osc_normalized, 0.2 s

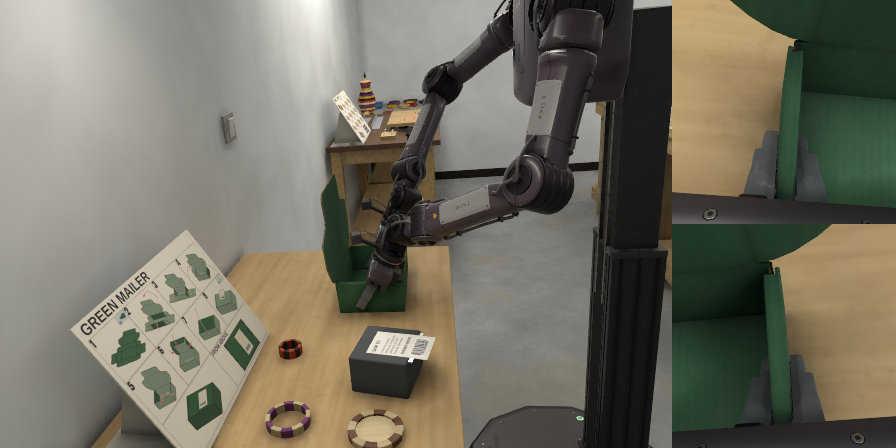R 501 -120 24, 51 1 -86, 1 -100 0, 9. L 497 115 27, 52 1 -86, 2 -100 0, 9. Base. Camera 301 1274 639, 19 -92 -33, -98 -16 -11

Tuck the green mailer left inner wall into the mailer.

[-0.002, -0.002, 0.001, 0.000, 0.000, 0.000, 1.00, -0.007, 0.003, -0.017, 0.000, 0.000, 0.000, 0.85, 0.000, 0.000, 0.000]
